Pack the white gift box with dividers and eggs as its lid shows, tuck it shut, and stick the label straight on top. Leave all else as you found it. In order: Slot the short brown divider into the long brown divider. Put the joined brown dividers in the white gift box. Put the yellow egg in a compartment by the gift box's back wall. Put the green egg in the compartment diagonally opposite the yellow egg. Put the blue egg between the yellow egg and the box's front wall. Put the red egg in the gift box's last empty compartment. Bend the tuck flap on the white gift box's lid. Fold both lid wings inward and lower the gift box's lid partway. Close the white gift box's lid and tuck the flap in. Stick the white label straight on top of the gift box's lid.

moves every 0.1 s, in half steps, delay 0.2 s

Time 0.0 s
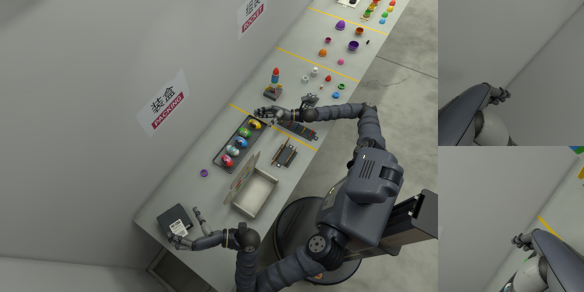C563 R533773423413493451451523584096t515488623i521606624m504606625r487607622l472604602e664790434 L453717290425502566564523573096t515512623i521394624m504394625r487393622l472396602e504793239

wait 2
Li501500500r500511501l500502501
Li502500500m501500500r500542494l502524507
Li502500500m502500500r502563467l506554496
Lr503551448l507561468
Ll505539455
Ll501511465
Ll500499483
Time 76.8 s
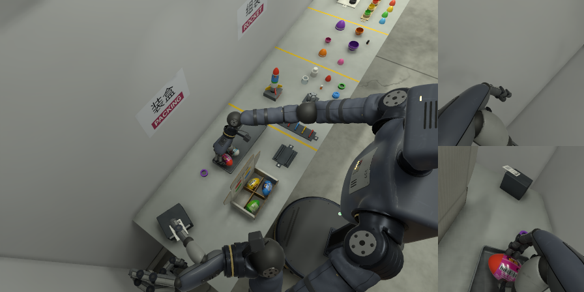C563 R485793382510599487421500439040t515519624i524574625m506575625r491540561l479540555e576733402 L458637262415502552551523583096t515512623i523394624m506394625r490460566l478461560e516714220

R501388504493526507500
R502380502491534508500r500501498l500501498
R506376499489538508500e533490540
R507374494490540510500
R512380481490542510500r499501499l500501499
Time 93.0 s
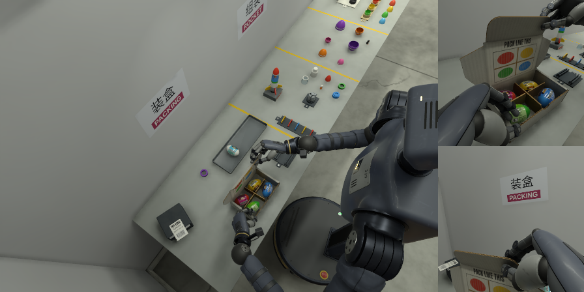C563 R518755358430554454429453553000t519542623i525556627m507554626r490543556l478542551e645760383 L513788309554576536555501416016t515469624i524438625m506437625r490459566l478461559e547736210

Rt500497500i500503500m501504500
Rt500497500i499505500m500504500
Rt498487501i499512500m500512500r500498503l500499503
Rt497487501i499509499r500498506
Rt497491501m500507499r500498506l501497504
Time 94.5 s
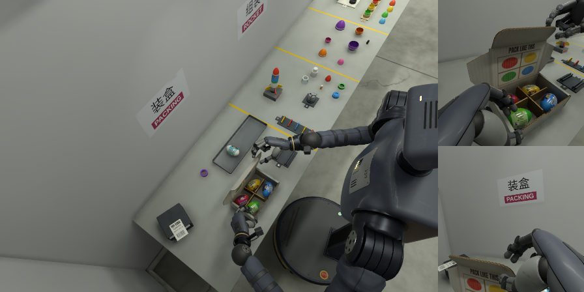C563 R524752363429554455430455555026t515526624i524568625m507568625r490540566l479539560e651757385 L509783309550575542564501423030t515476624i524431625m507430625r490459566l478461559e548734208

R536510566475544479500 L427474492511438494500
R523538561473548477500e507510415 L429476494509436494500
R515562552471550477500e494508432 L428474496509436494500e545546521
R509574543471550477500e484508452 L429474502511436496500
R496572521476542480500e470512463 L444478516509444496500
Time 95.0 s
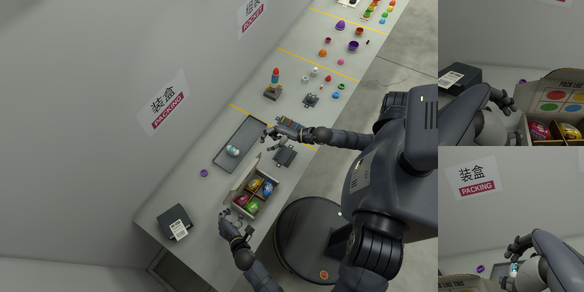C563 R532758380425559471453483586026t515526624i524568625m507568625r490540566l479539560e657758368 L489775309521568570595502469030t515476624i524431625m507430625r490459566l478461559e554737207

R484558499483532485500e460514473 L461478528505456497500
R484534491490518492500e471510486 L478486523504472497500
L492496510
hold
hold
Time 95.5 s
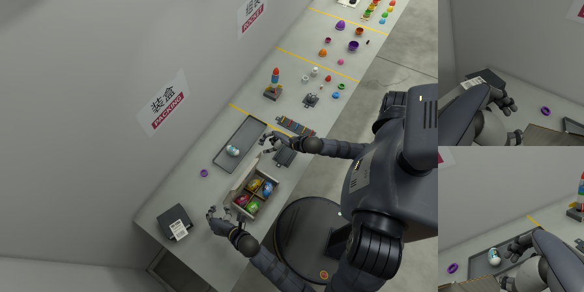C563 R530771382426564480474500597026t515526624i524568625m507568625r490540566l479539560e651761362 L478770313498564577600500503030t515476624i524431625m507430625r490459566l478461559e564753224

hold
hold
hold
hold
R502498500
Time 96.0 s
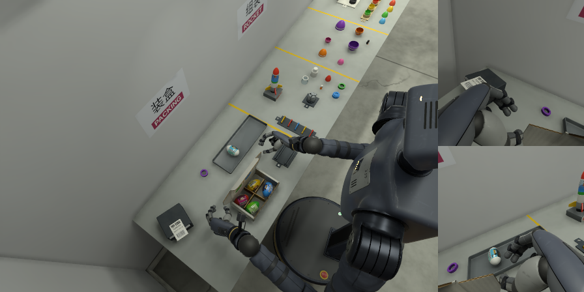C563 R530771382426564480474500597026t515526624i524568625m507568625r490540566l479539560e651761362 L479770313498564577600500503030t515476624i524431625m507430625r490459566l478461559e564753224

hold
hold
hold
R494500481500502498500e491502496 L509500514500502500500
R490500461500504498500e484504493 L520500527498504500500
R486500462500504500500e482504502 L520500529498504500500
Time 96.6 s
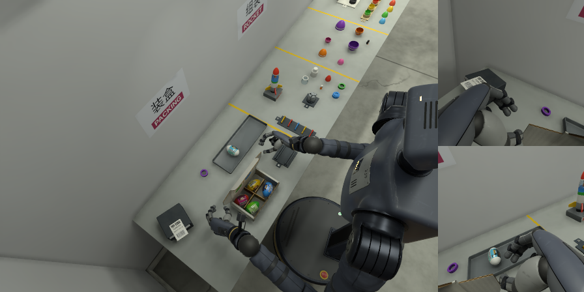C563 R530771380426564480475500597026t515526624i524568625m507568625r490540566l479539560e650761362 L479770314499564577600500502030t515476624i524431625m507430625r490459566l478461559e564753224

R484500473e480504514 L517500523500504500500
R484500481e479504517 L514500520
R487500484e482504512 L513500516
R492498489500500500500e489502506 L508500509
L503500504
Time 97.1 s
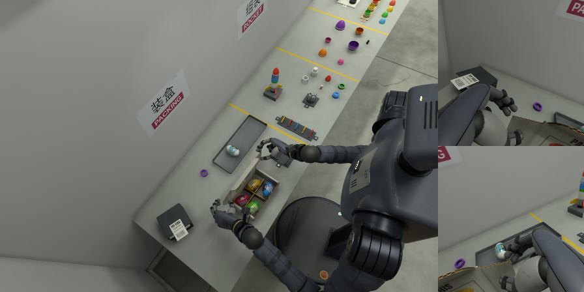C563 R525770373425564482476500597026t515526624i524568625m507568625r490540566l479539560e645762364 L484770320500564577600500499030t515476624i524431625m507430625r490459566l478461559e566755228

hold
hold
Rt500503500i500496500m500496500 Lt500495500i500504500m500504500
Rt500504500i500495500m500495500 Lt500494500i500505500m500505500
Ri500495500 Li500505500m500505500
Rt500504500i500495500m500495500 Lt500495500i500505500m500505500
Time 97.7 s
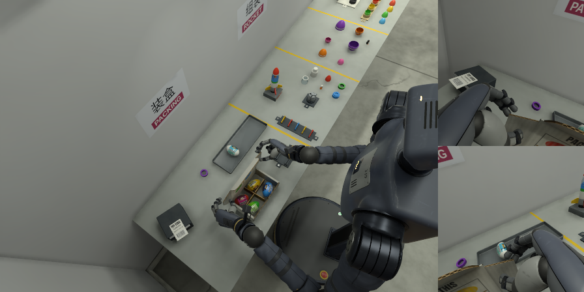C563 R525770372426564482477500597021t515529624i524565625m507565625r490540566l479539560e645762364 L484771321500564577600500499024t515472624i524434626m506433625r490459566l478461559e566755229

Ri500495500m500495500 Lt500496500i500505500m500505500
Rt499503500i500495500m500495500 Lt500496500i500505500m500505500
Rt499503500i500495500m499495500 Lt500496500i500506500m500505500
Rt500504500i500495500m499495500 Lt500496500i500506500m500505500
Rt500504500i500494500m500499500 Lt500498500i500506500m500505500
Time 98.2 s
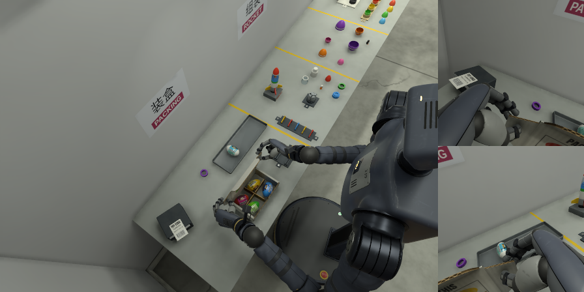C563 R525770372426564482477500597010t515533624i524557626m507558626r490540566l479539560e645762364 L484771321500564577600500499010t515466624i524441626m506441625r490459566l478461559e566755229

Rt501500500m500499499 Lt500501500i500506500m500500499
Rt501507497i499497498m500495497r500500499l500500499 Lt501492498i499503499m499504498r500500499
Rt502515495i498495497m499490496r500500497l500500497 Lt502483494i498505496m499507496r500500497l501500498
R502502498500502500500t502520492i498494496m499488495 L502500500500498500500t502477491i498507495m499511495
R510502490499510504500r500500497l501500497e508498490 L513500491504490499500t502480492r500500497l501499497
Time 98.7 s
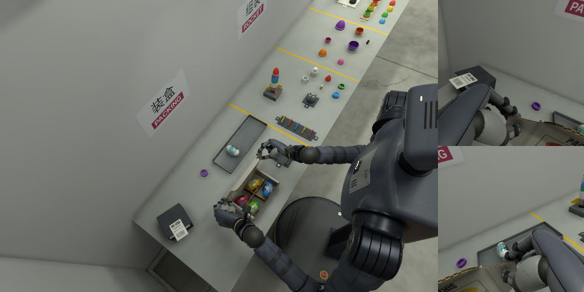C563 R525771372426564482476500597002t515536624i523551624m506556625r490540565l479539559e645762364 L484771321501564577600500499002t515463624i523449625m506443625r490459565l479461559e566755229

R520502480500518508500t502518493i498494497r500500497l501501497e516496487 L525500485508482500500i498507497r500500497
R525504472500520508500e515496483 L534502485511478502500m499511495l501500498
R522504469498520509500m499489495r500500497l500500498e509498484 L536502488511480502500r500500497l500500498
R516506466498518509500r500500497l500500498e502500487 L535504493508482500500l500500498
R509508465498518509500e494502491 L535508499508482500500
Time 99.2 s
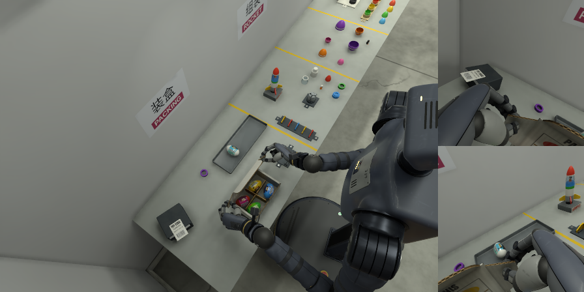C563 R530771367420559493491500600000t514539623i522551624m506555625r490540560l479540555e647761361 L490771318488559580599501514000t514460623i522449624m506443625r490459561l479460555e582758233

R507510464500516508500t503514495i499492497r500501498l500501498e489502494 L537510503508484500500t504485495i499509497r500499497l500499498e572500530
R505512462499512506500e485504497 L538512505506486501500e560494516
R503516463499508504500t501515494i499491496m500493496e488502490 L536514507504490499500e546492507
R501518465498506502500t500516494m500495497r499501499l500501499e492500481 L533518510504494499500t501484493i498510495m500506497r499499498l500499498e535492499
R499520465 L531520514e523492493
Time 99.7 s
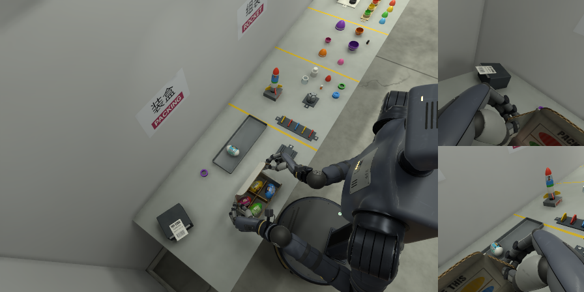C563 R533772359415553505505499600000t517538623i523552624m505551623r490541557l479540552e646762359 L499772316476554581596501528000t516460624i523447625m505447623r491459557l479459552e600758238

R496520468t498517493i498492497m500496498l500501499 L529520514i498509496m500503498e516492491
R491518475r500501499 L519518514e507496494
Rt499517493m500493497
Lt497484493r500499500
hold
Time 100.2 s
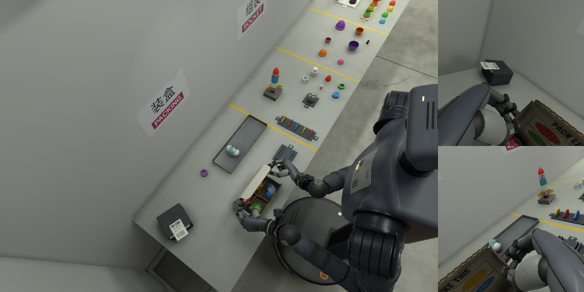C563 R534775355415552508509499600001t519539623i525557626m506554624r490542556l478542551e645762356 L504774316473553581595501531000t518460623i524443626m505446623r490458556l478458551e604756237

L505508513
R489508488t498514494r500501500 L507508513t496487495m500504499
R496510482t498511495i497489496m500494497 L514510509t495490496i497511496m501503500
R503512475t497509497i497490497 L524512505t495492497m501502500e504490481
R504516471t497508497i497490497m500495498 L527516503t495493497i498510497m501501500e505490474
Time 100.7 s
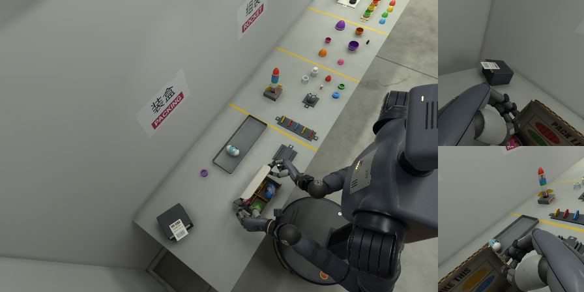C563 R534775354415552508509499600002t519539623i525558626m506554625r490543556l478542551e646761355 L505775316473553581595501531001t517461624i524443626m506446624r490457556l478458551e605755237

R505516473t497507498i498490497 L525518503t496494498e504490479
R505520474t498507498 L523522503t497494498i498511497m500502499
R506524478t499506498m499494497 L521526502t498495498m500501499
R504526481i498488496 L517528503i498512496
R503526483m499495498 L513528503
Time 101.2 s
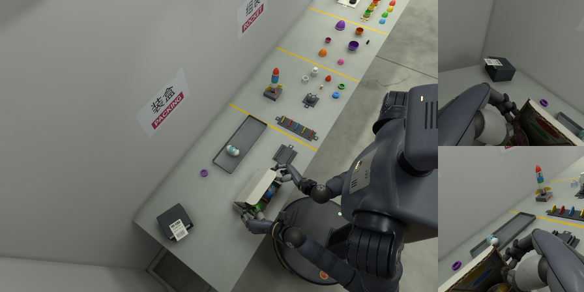C563 R538779350415553508508499600006t518537624i525561627m507555625r490543556l478542551e648761354 L510778314473553581595501531006t514462624i524439627m507444625r490457556l478458551e609753233

R503526487m499497499 L510530500t499494498m499500500
R505526493t500507498 L508528498t500494498m499503498
R508524498m500498499 L505528495
R508522500 L501526494
R504514501 L499516496t501494498m500501500
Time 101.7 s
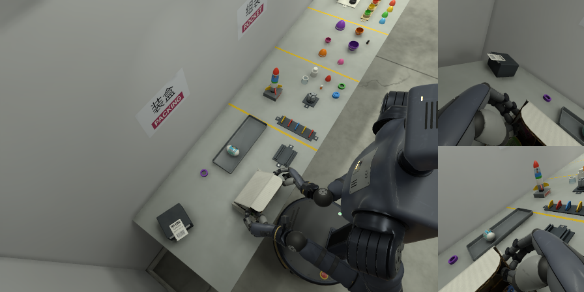C563 R540785348415553506507500600005t517537624i526560627m506554625r490543556l478542551e651760355 L511784312474553581595501530005t514463624i525440627m506446624r490457556l478458551e611751232

Rt503507497
hold
hold
Lt502494499
hold
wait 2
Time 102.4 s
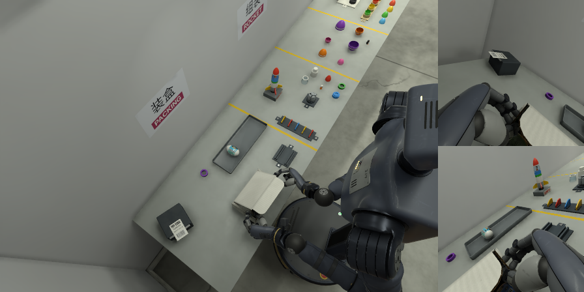C563 R541786349415553506507500600004t517537623i525558626m506554625r490543556l478542551e651760356 L511786311475553581596500530004t514464624i525442626m506446624r490457556l478458551e610751231

hold
L500500500500500500500
Lt503494498
Li497510496m500501500
hold
L500500500500500500500
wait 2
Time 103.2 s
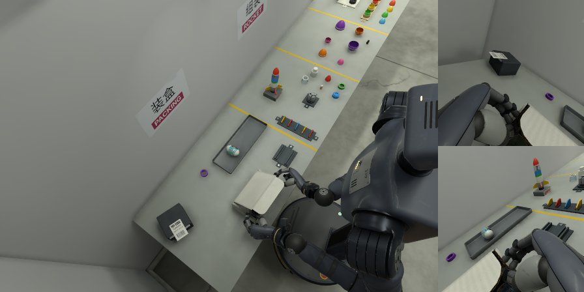C563 R541786349415553506506500600004t518537623i525558626m506554625r490543556l478542551e651760356 L511786310474553581595500530004t515464624i524444625m506447624r490457556l478458551e611751231

hold
Rt501506499i497492498 Lt501495499i499506498
Rt501505499m500499500l500500501 Lt500499500i500502500
Rt500504499i498493498r500499501 Lt500501500i500499500m500499500
Rt500503499i499494498r500499502l501499502 Lt500502500i500498500m500497500
Rm500500499r500499503l501499502 Lt500503499i500497499m500496500
Rt500503500r500499503l501499502 Lt500505500i500495500m500494501
Ri499495499l500499502 Lt500506500i500492500m500491501r500502504l500501501
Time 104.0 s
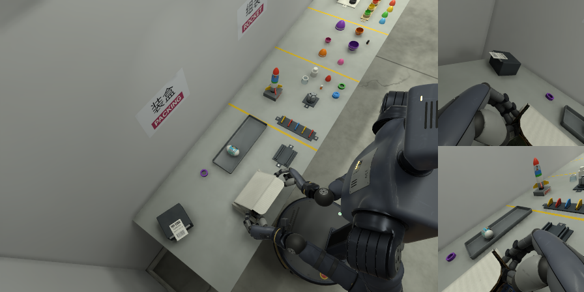C563 R541786349415553505506500600005t518536624i525557626m506553625r490542558l479541553e651760356 L511786310474553581595500530008t515466624i524441625m506445624r490457556l478458551e611751231

Rt499503499r500500502 Li500493500m500492501r500501504l501502505
Rt499503499m500500501l500500502 Li500497500r500502507l500502504
Rr500500501 Ll501502504
Lm500499500r500501505l500501505
Rr500499501 Lr500500502
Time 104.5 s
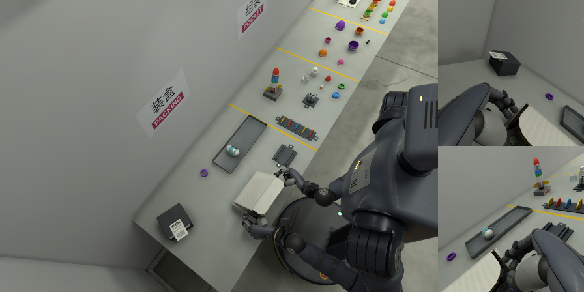C563 R541786349415553505506500600005t517535624i525557627m506554625r490542561l478540556e651760356 L511786311474553581595500530022t515472624i524434625m506435625r490460563l478461555e611751231

Lr500500502
hold
L502500498
L511500494500502498500
Ri499496498 L522500487
L528496476500502500500
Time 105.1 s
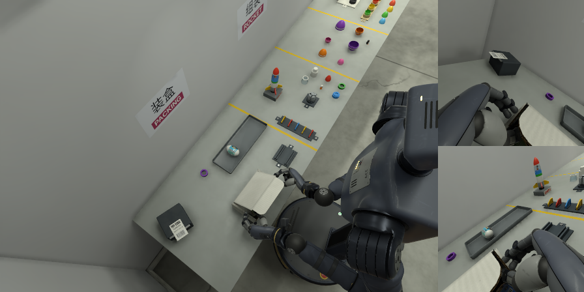C563 R541786349415553505506500600005t517535624i525557627m506554625r490541562l478540556e651760356 L512786310475553581595500530023t515472624i524434625m506435625r490460566l478461559e611750230

L525488462
L506474440
L485456436
L470432484
L468414541498500500500e451526502
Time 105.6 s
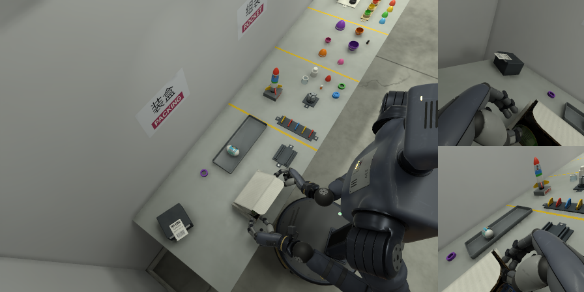C563 R541786349415553505506500600005t517535624i525557626m506554625r490541562l478540556e651760356 L516782299476553581596500529023t515472624i524434625m506435625r490460566l478461559e613742218

L471416579496502503500
L477430588492508510500
L482452581480522522500
L483468569470532531500
L483480559466536535500
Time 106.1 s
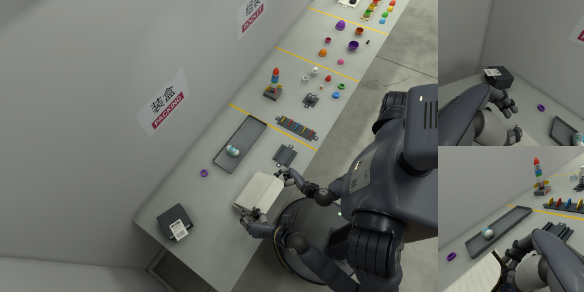C563 R541786349415553505506500600005t517535624i525557626m506554625r490541562l478540556e651760356 L509762314477556580597507524023t515472624i524434625m506435625r490460566l478461559e597753224

L487484556465536538500
L489488555464536536500
L488490560466534535500
L487492564468534535500
L488494560473530528500
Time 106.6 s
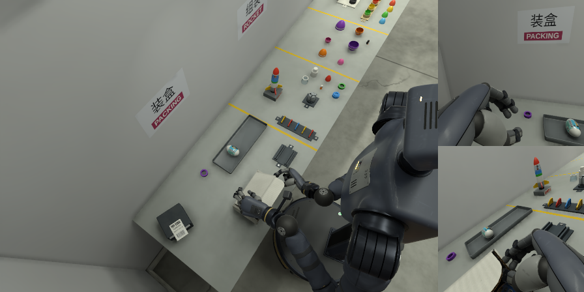C563 R541787349415553505506500600005t517535624i525557626m506554625r490541562l478540556e651760356 L505757329479573565590541483023t515472624i524434625m506435625r490460566l478461559e569754225

L493498536485518515500e442490514
L498498511495506505500
hold
hold
hold
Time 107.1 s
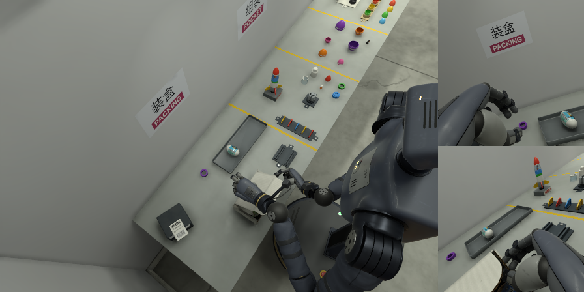C563 R541787349415553505506500600005t517535624i525557626m506554625r490541562l478540556e651760356 L503757339476579556577551461023t515472624i524434625m506435625r490460566l478461559e556753228

L500500502e529516514
Le553528530
Le558528535
Le557524537
Le555522540
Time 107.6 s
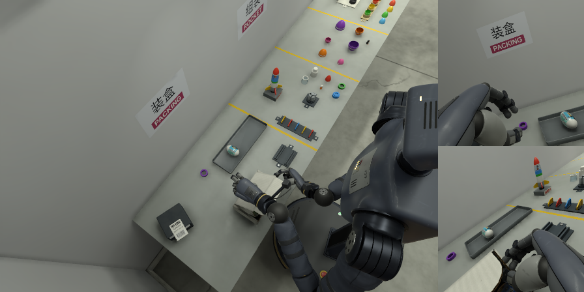C563 R541787348415553505506500600005t517535624i525557626m506554625r490541562l478540556e651760356 L503757339476579556577551461023t515472624i524434625m506435625r490460566l478461559e565757233

hold
hold
Le507502505
hold
hold
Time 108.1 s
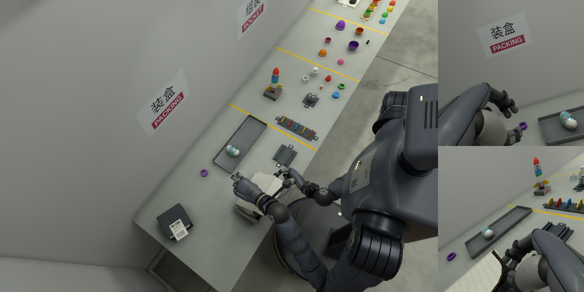C563 R541787349415553505506500600005t517535624i525556626m506554625r490541562l478540556e651760356 L503757339476579556577551461023t515472624i524434625m506435625r490460566l478461559e573760238

L522504477500498500500
L543508452
L562508434500496500500
L571510428502494500500
L566512433
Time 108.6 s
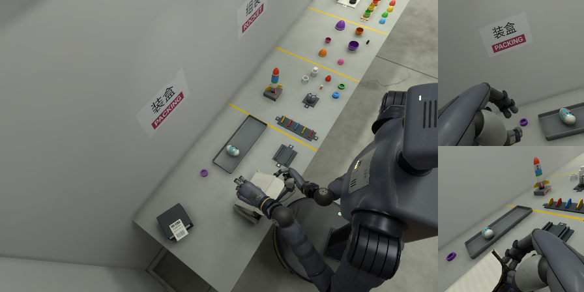C563 R541787349415553505506500600005t517535624i525556626m506554625r490541562l478540556e651760356 L509758332476579556577551462023t515472624i524434625m506435625r490460566l478461559e584757230

L555514442500496502500
L539520459
L523526475500498500500
L510528490
L504526497
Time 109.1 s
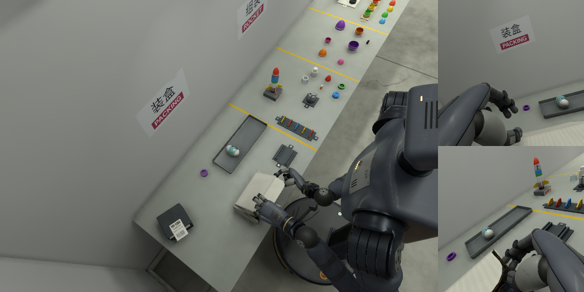C563 R541786348415553505506500600005t517535624i525556626m506554625r490541562l478540556e651760356 L524762317473578556578552466023t515472624i524434625m506435625r490460566l478461559e605746218

L502516500
hold
hold
hold
Rt500501500i499499500
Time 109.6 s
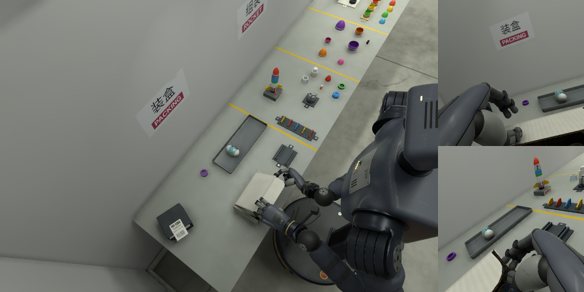C563 R541787348415553505506500600005t517535624i524556626m506554625r490541562l478540556e651760356 L525766316473578556579551466023t515472624i524434625m506435625r490460566l478461559e607745218

Rt500499500i500500501
Rt500498500i500502500m500502500
Rt500497500i500503499m500503500
Rt500496500i500505499m500505500
Rt499493500i500508500m500510500r500500501l500500501
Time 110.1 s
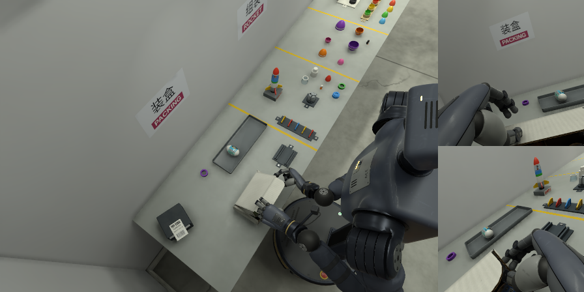C563 R541787348415553505506500600007t517534624i524557626m506554625r490541562l478540556e651760356 L525766316473579556579551466023t515472624i524434625m506435625r490460566l478461559e607745218

R500500500t499496500m500509500r500500502l500500502
Rt499498500l501499503
Rt499500500r500500502
Rt499500500r500500502 Lt500501500
hold
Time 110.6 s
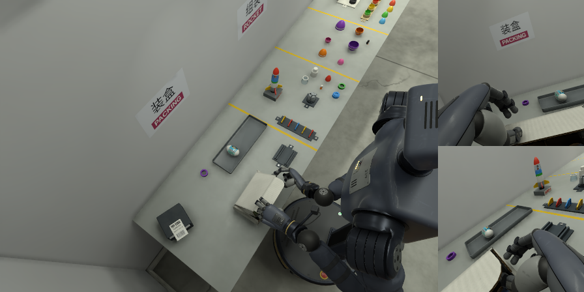C563 R541787348415553505506500600023t516528624i524566626m506565625r490540564l479539559e651760356 L525766316473578556579551466022t515472624i524434625m506435625r490460566l478461559e607745218

Ri499500500
hold
Rr500500501
R505500497
R516498489
R531494481 Lt500501501
R543490479
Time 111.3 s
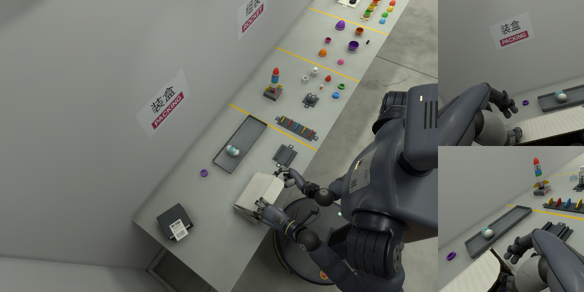C563 R543787347416553505506500600023t515528624i523566626m506565625r490540566l479539559e653760356 L525766316473579556579551466023t515472624i524434625m506435625r490460566l478461559e607745218

R551480500502496498500
R557464537503488495500
R521458563504478489500e539486582
R453460569505466483500e479508586 Lt499501500
R399474566508456480500e429522590 L504502507496500503500
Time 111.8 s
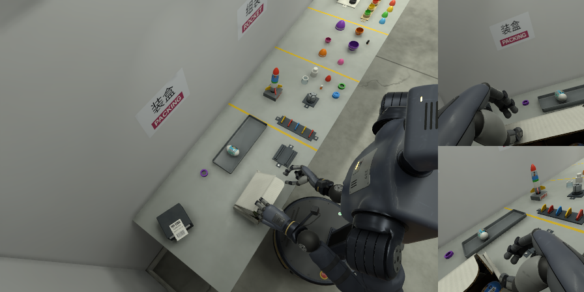C563 R554780352418557498497498600023t515528624i523566626m506565625r490540566l479539559e664755365 L525766316473578556579552466023t515472625i524434625m506435625r490460566l478461559e607745218

R379496559510450478500e402520602 L511504516489498506500
R382524553509448476500e394506609 L519502525486498509500t500500499
R392550551509448476500e394490609 L523498532486500509500
R397566537507452476500e394480591 L523498532486500511500
R399574515508456478500e390480559 L521498531486500511500e524506538
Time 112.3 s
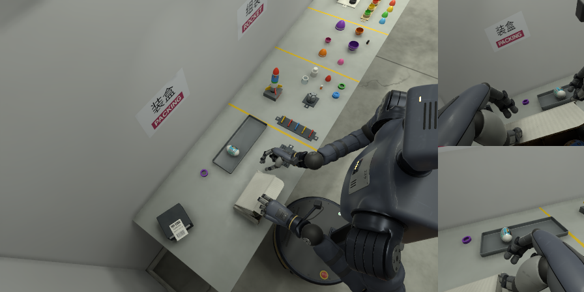C563 R525782366440574470452496587023t515528624i523566626m506565625r490540566l479539559e639758393 L529766321468582548576553461023t515472624i524434625m506435625r490460566l478461559e613747226

R411570484507466482500e400490518 L522500528486500509500e514506528
R431556453504480489500e420504480 L520500527486500509500e507508523
R459536449501492496500e448510468 L522500528486500511500t501501501e505508524
R484516471e478506480 L524500530486500511500e502508522
Re494502493 L519500523489500508500e501506516
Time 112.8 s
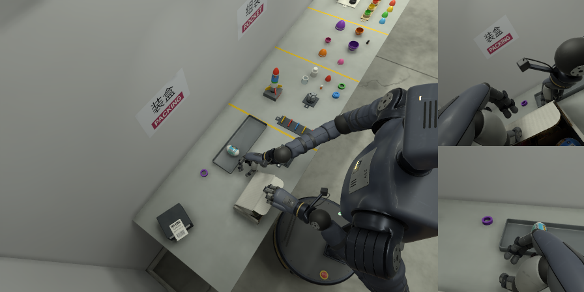C563 R505798361459582460430500572023t515528624i523566626m506565625r490540566l479539559e616756396 L534766328459584536570554454022t515472624i524434625m506435625r490460566l478461559e617749235

R502502502500500500500 L509500513495500503500
hold
hold
hold
hold
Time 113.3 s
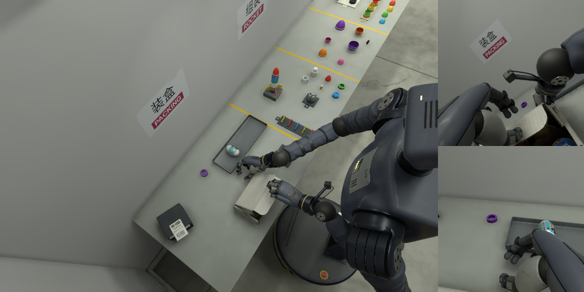C563 R505799360459582460430500572023t515528624i523566626m506565625r490540566l479539559e616757396 L536766331456584532568554451023t516472625i524434625m506435625r490460566l478461559e618750237

R507500496t500505500i500495500m500497501 L498512500500502500500t499505500i500496500m500496500
R514500491i500494500m500496501 L496522501t499508500i500495500m500494500e483504487
R518498488t500505500i500494500m500495500 L496526501t499509500e481506486
R516498489t500501499i500498499m500498499 L496526501t499508500e484506491
R511500492t500502499i500497499m500498499r500500498l500500499 L493526506i500499500e483506495
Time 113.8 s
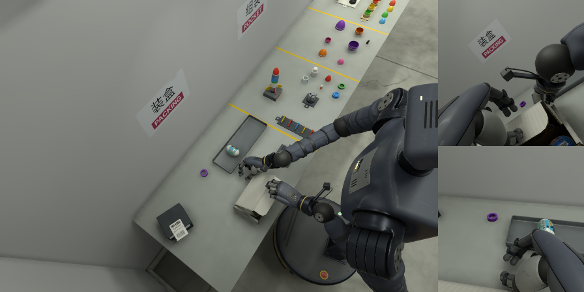C563 R507798359459582460430500572013t516533624i523560626m506562626r490540566l479539559e618757395 L536770331456584532568554451032t515477624i524430626m506429625r490460566l478461559e615751235

Rt500502499l500500498 L489524508e481508498
Rr500500497 L487522509e480510500
Rm500499500 L486522511t501500500e476512501
Rt499499501l500500499 L484518511t501499500e472514504
L482514512t501498500e472514504
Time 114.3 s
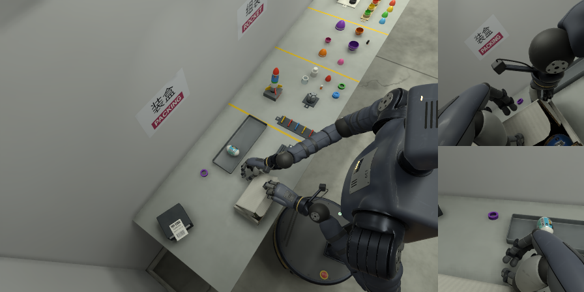C563 R509798357459582460430500572007t516537623i523558625m506560625r490540563l479539557e619757395 L533776333456584532568554451038t514482624i524429626m506429625r490460566l478461559e609753235

L487510509t501497500
Rt500499500m500499500 L493504506500500502500t501496501
Ri500499500
Rt499500500 Lt502496500
Rt499499500 Lt502496500
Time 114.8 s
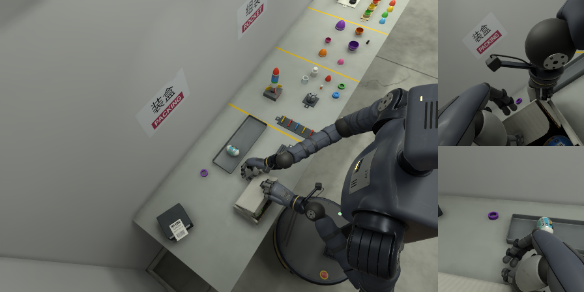C563 R509798358459582460430500572005t516538623i523557625m506559625r490540563l479539557e619757395 L531777335456584532568554451037t514480625i524429626m506429625r490460566l478461559e605755235

L498502500t502496500
Rt499496501i500502500r500500502l500500502 L500508498502502500500t502496500
Rt499496502 L502516498502504500500
Rt499495502 L501522496500504500500
Rt499495502r500500502l500500501 L501522496
L502522498500502502500
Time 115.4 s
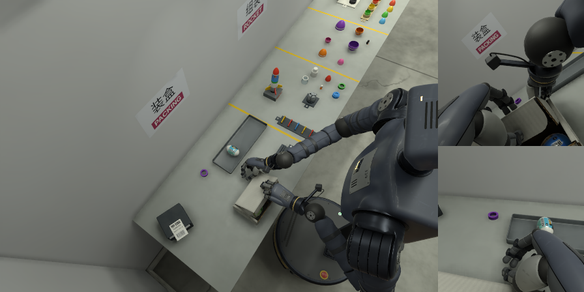C563 R509798358459582460430500572006t515537624i523558625m506558625r491540565l478539558e618757395 L532779334457584533567554450033t515477625i524429626m506428625r490460566l478461559e605754233

L502522500
Rt499497500 L500522500
L500520500t500498499m500501501
L500514500
L498508500t499497499i500501500
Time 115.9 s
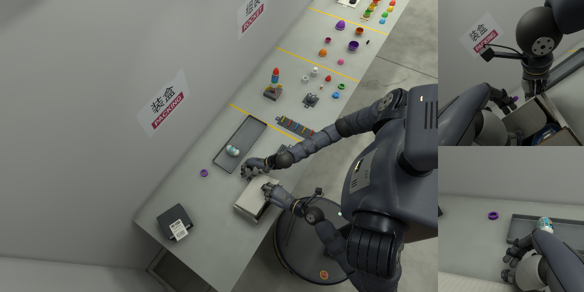C563 R509798358459582460430500572008t515536625i523559625m506558625r491540566l478539559e618757395 L533785333457583534566555449035t516478625i524428626m506428625r490460566l478461559e608753234

Rt499496500
Lt499495499
L496502501497500496500t499497499i500499499m501499499
Rt499495501 L496500501491498487500i500498499
L496500501483498479500m500498500
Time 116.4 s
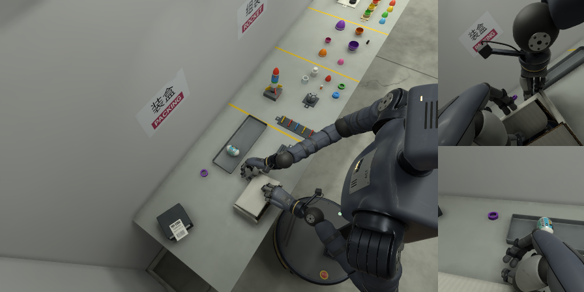C563 R508798358459582460430500572007t515536624i523559625m506558625r491540566l478539559e618757395 L533786333457584534566555449037t515480624i524428626m506428626r490460566l478461559e607753234

L496498501478500474500
Rt499495501 L498498500478500472500t500496500i500498501e437520513
L500500500478500470500i500500501m500502500r500500499l501499499
L500502500478502470500r500500498l501499498
L502508500478502472500
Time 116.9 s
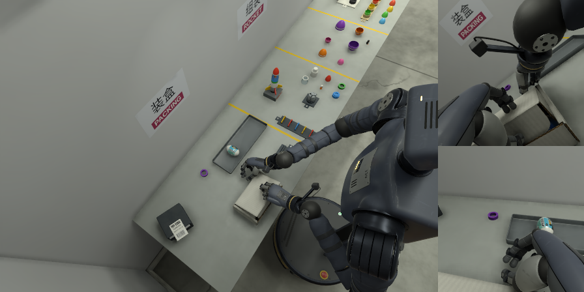C563 R508798358459582460430500572009t515535624i523559625m506558625r491540566l478539559e618757395 L533785333475595519576532443042t515482624i524425625m507423625r490460566l478461559e593758236

Rt499497501 L504512497478500472500r500499498l500500498
L505518497480500471500m500503500e456514535
Rt499500500 L504522499480500471500e442510528
L502524500480502473500r500500499e451506528
Rt500503499 L500522502485502478500i500501500m500503500e460504523
